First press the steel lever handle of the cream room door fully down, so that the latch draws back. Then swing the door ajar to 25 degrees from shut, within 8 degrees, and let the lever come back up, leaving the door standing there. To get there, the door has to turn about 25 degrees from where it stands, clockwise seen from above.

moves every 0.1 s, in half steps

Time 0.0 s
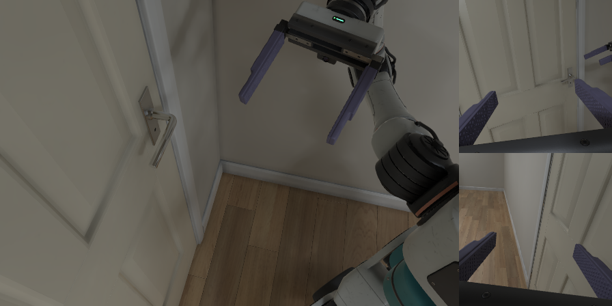C557 R518600328448529420416500554128e580648399 L556587218420507560560497580128e608653153

hold
R500504500 L500504500
R500514500e500512500 L500512500e500512500
R500526500e498526501 L500524500e499524498
R500536500e498536501 L500536500e499536498
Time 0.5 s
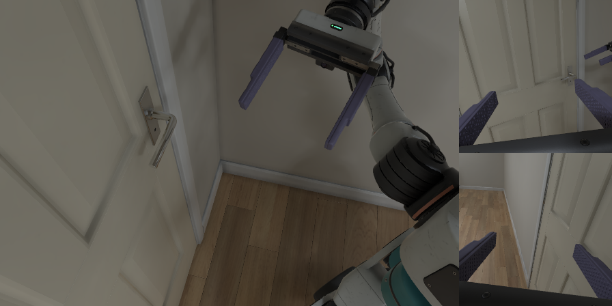C557 R518604328448529420416500554128e580651399 L556591218420507560560497580128e608656153

R500544500e502544499 L500546500e501546502
R500552500e505550497 L500552500e505554504
R500548500e505546497 L500546500e504548503
R500538500e500536500 L500538500e500538500
R500536500e498534501 L500536500e497536499
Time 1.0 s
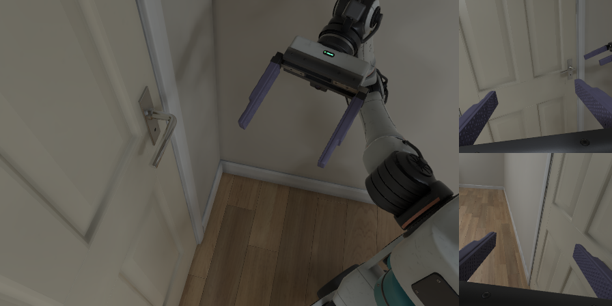C557 R518616327448529420416500554128e581664399 L556603218420506560560497580128e609669153

R500538500e498538501 L500540500e500538500
R500540500e500540500 L500540500e500540500
R500540500e500540500 L500540500e500540500
R500540500e500538500 L500540500e500540500
R500538500e500538500 L500538500e500538500
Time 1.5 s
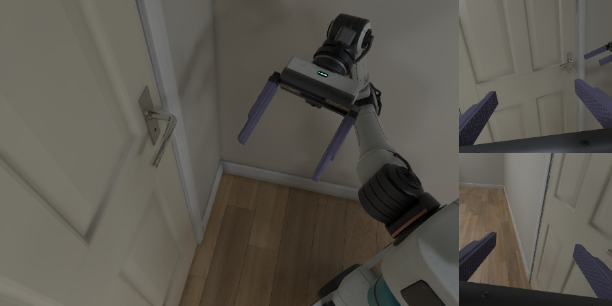C557 R518628327448529420416500554128e581675399 L556615218420507560560497580128e609680153

R500536500e500536500 L500536500e500536500
R500536500e500536500 L500536500e500536500
R500534500e498534501 L500536500e499534498
R500536500e497536502 L500536500e499536498
R500532500e495534503 L500532500e498530497
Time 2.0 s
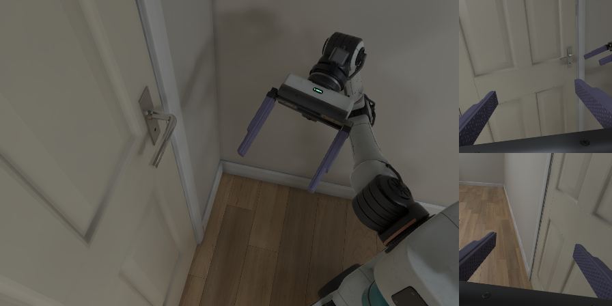C557 R518637327448529420416500554128e581685399 L556624218420507560560497580128e608691153

R500522500e493524504 L500522500e496520497
R500510500 L500510500
L500502500
hold
hold
hold
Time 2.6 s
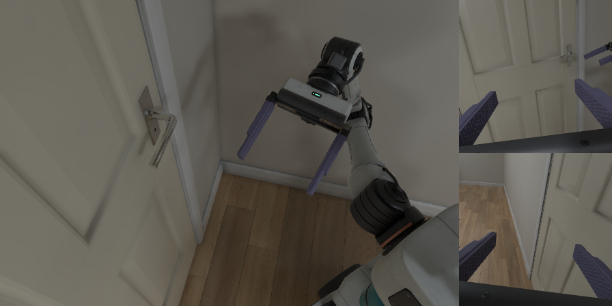C557 R518640327448529420416500554128e580688399 L556627218420507560560497580128e608693153

hold
R498500501
R496500505503500501500
R492498509505502502500e506488503
R488496516505504502500e514480504
R484496520508504502500e516476505
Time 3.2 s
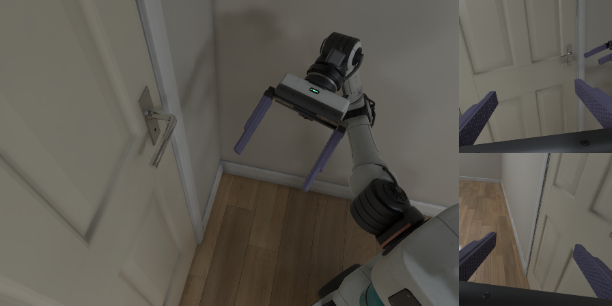C557 R516639330447532422417497556128e581686400 L556627218420507560560497580128e608693153

R477494524511504503500e515468506
R475492528514504504500e515460506
R472490532516504505500e512454505
R469490534519506505500e515446503
R466488533522504506500e515444503
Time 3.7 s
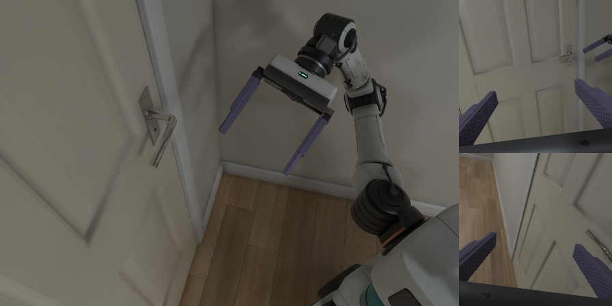C557 R508636338442541430419485557128e585674401 L556627218420507560560497580128e608693153

R466486533522504506500e511440499
R463486532525502507500e505436497
R460484531526502506500e502432495
R458484528528500505500e493432492
R459484525529498507500e491432489
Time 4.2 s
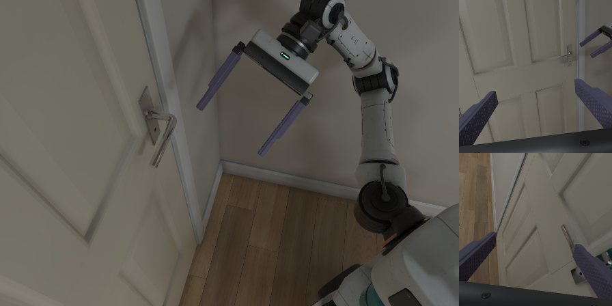C557 R497632347440554442421467551128e585655400 L556627218420507560560497580128e608693153

R459484521527496508500e489434485
R460484515526496506500e484438484
R460486511525496504500e481444483
R460488506525494504500e478446480
R462490505524492505500e478450481
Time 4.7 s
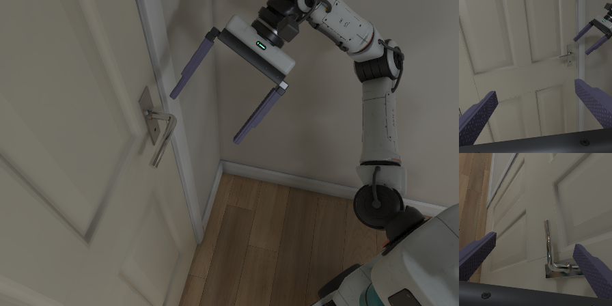C557 R486628350440565454420452536128e580638396 L556627218420507560560497580128e608693153

R464492502520492503500e478456481
R468492500517494502500
R473494497517494502500
R478496498513494502500
R481498499508496502500
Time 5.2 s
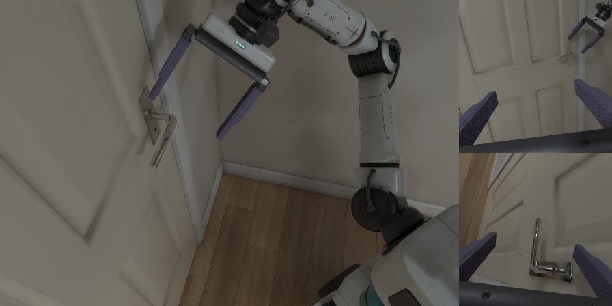C557 R479627350442571460419446523128e573628391 L556627218420507560560497580128e608693153

R486500499505498502500
R493500499504498500500
hold
hold
R499502498498500501460
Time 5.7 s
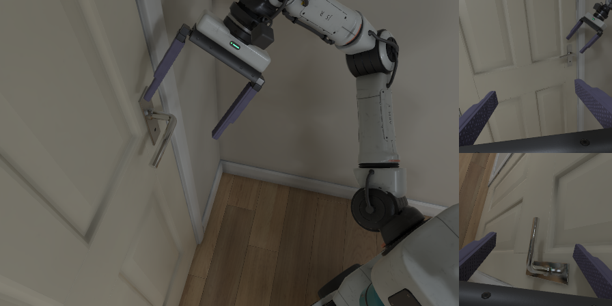C557 R477627350442572462419446520128e571627390 L556627218420507560560497580128e608693153

R488516491500500500460
R475532484500502500460
R462546478
R456554474500500500460e481508504
R457554472500498500460
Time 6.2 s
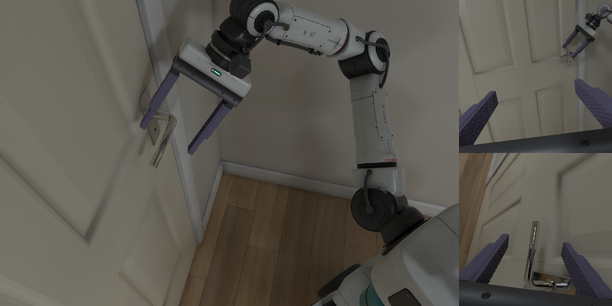C557 R468638345442572462418446521080e568629391 L556627218420507560560497580128e608693153

R460550474500500500460
R468540479500500500475
R475530484500500500460
R485518490499500503460
R493510495499500503477
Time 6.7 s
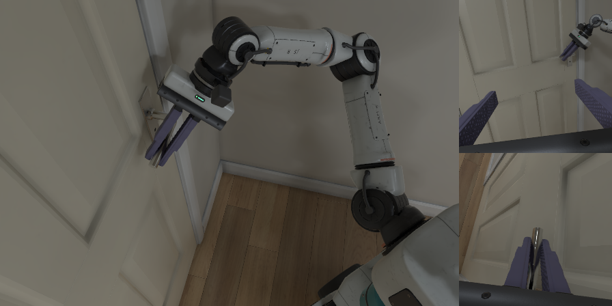C557 R462646340442572462419445521016e564630391 L556626218420507560560497580128e608693153

R489506497500500500500
hold
hold
R492516498511498499500
R496526500522498494500
R495534503532498491500
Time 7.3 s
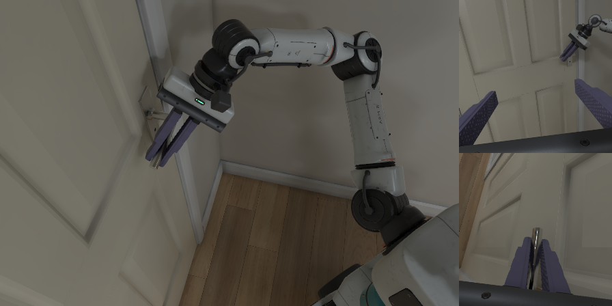C557 R462647340443575467418445518016e564628390 L556626218420507560560497580128e608693153

R496538505535498489500
R498538508537498488500
R497538511537498488500e480464468
R498538513539498487500e471476473
R500538516539498487500e466482476
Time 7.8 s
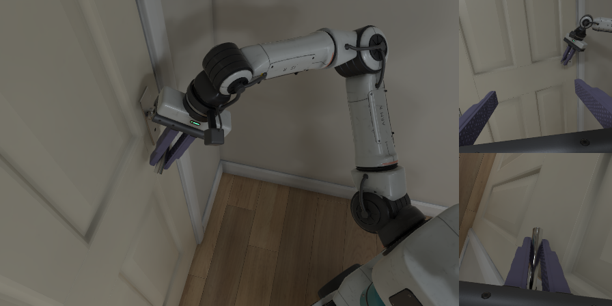C557 R463654343448585493414448501016e560619382 L556627218420506560560497580128e608693153

R501538518538498486500e466486476
R500538521540498485500e463488475
R502538524540498485500e462490478
R502536524537498484500e463492479
R502532524531498485500e469494481
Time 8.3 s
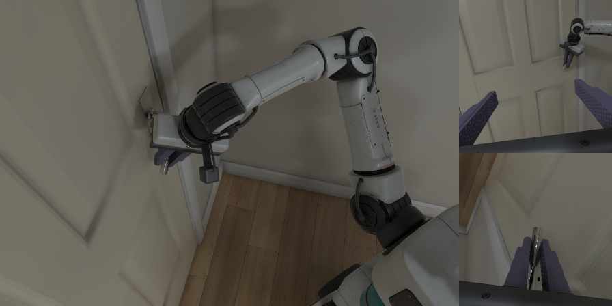C557 R464659347454587520411456487016e553616377 L556627218420506560560497580128e608693153

R502528520523498487500e476498486
R501526518514498488500e481500490
Re486502496
R502526515506500490500
hold
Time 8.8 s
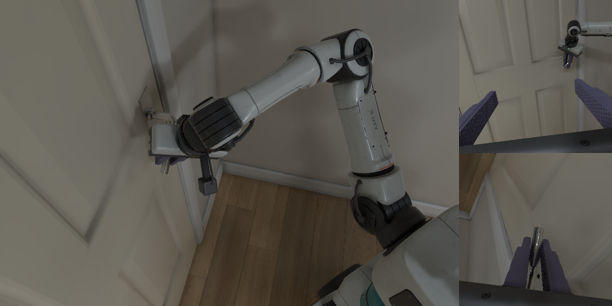C557 R464660349456585530410460482017e551615376 L556627217420506560560497580128e608693153

hold
R515526510503502489500
R532526505503504489500
R559526494505508488500e510498501
R575526487505510488500e505506509
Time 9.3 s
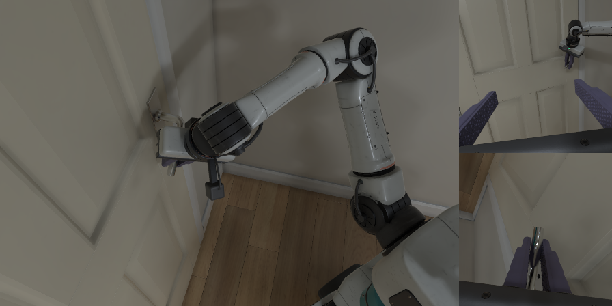C557 R469660347457584532410459486017e553614376 L556627217420506560560497580128e608693153

R587526479505514488500e509500504
R594526472502514487500
R599526467502514487500
R598526463502514487500e507488487
R595526460502516487500e496488484
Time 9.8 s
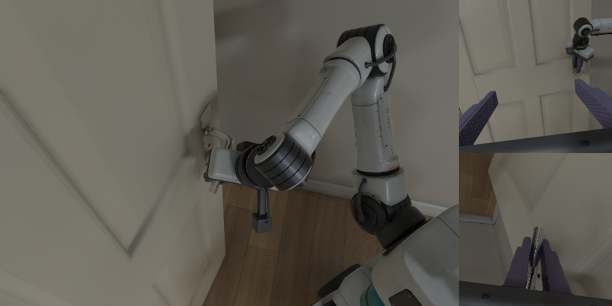C557 R493660336462584538409459500017e559611374 L556627218420506560560497580128e608693153

R591526458502514487500e489486481
R589526454502514487500e482486476
R588524453499514487500e482484471
R575522453495512491500e482488476
R559520458491510496500e477498488
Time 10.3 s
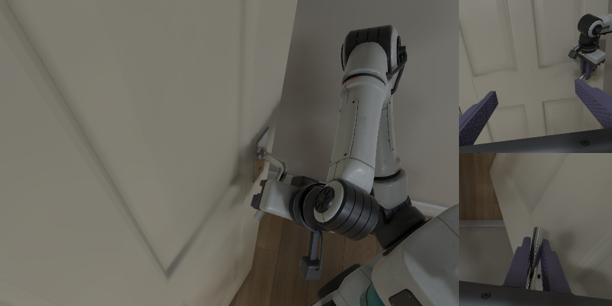C557 R515660322469585543410459516017e558604365 L556627217420506560560497580128e608693153

R537512463485506502500e480510505
R518504467476500507500e493516520
R501498474472496511500e504522536
R491494480471494514500
R487490482472494516500
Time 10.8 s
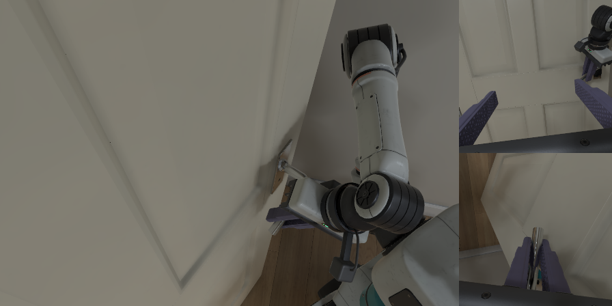C557 R520658314459587526417452529016e559607370 L556627218420507560560497580128e608693153

R488490484472494516500
R488488484472494516500
R488486484472494516500e512536542
R489484485473494517500
R490482487473494517500
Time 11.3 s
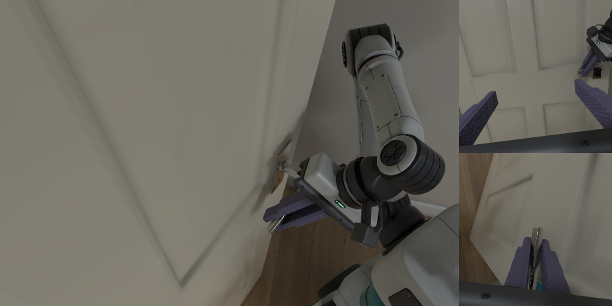C557 R517651311442581504427446542016e564616380 L556626218420506560560497580128e608693153

R491484489477494515500
R492488491480494514528
R495492491485494511500
R495496491490494506500
R496500493495494503500
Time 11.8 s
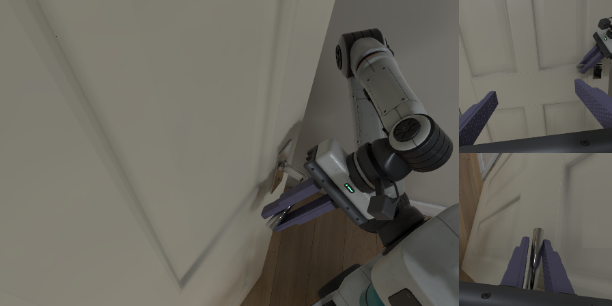C557 R516647309433573490433446551032e564623386 L556627218420507560560497580128e608693153

hold
hold
R500500500500500500500
hold
hold
R516484500
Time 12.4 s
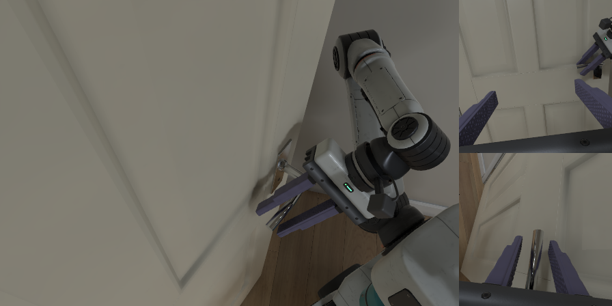C557 R516647309432573488433446550044e563624387 L556627218420507560560497580128e608693153

R532466500500498500540
R546448492500490500540
R554438481500482500540
R549442465500474500540
R540452452500470500540
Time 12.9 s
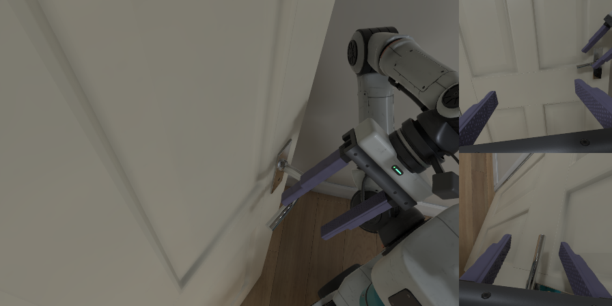C557 R529632303435573478426445539091e569620385 L556627218420507560560497580128e608693153

R526464449500476500540
R516474452500484500530
R508486470
hold
R500500500
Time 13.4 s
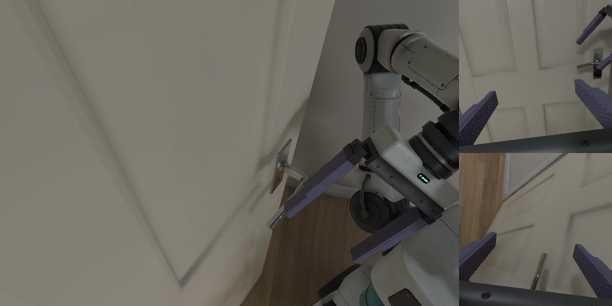C557 R532627295438573472422445531128e571614380 L556627218420507560560497580128e608693153

hold
hold
hold
hold
hold
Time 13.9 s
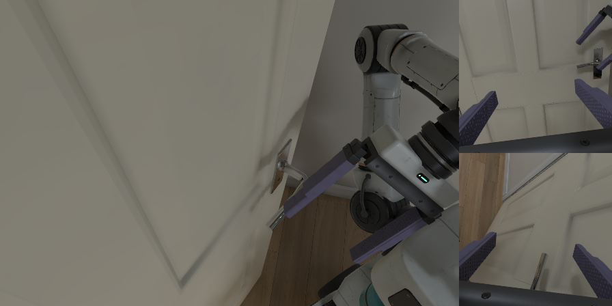C557 R532627295437573472422445531128e571614380 L556627218420507560560497580128e608693153

hold
hold
hold
hold
hold
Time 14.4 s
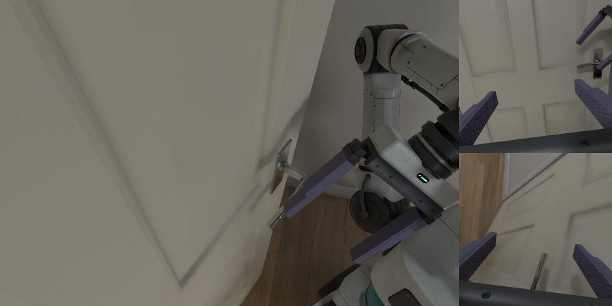C557 R532627295437573472422445531128e571614380 L556627218420507560560497580128e608693153

done
